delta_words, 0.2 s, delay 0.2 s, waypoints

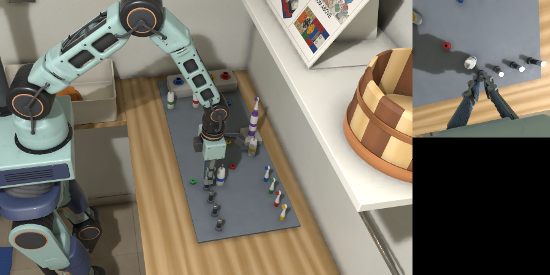R 74 1064 937, 0 100 -1, 23 0 -97, 13. Base. Camera 1132, 4 69 72, 100 -6 0

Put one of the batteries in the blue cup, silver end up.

R up 10 tipright 1 close 3 B499500500
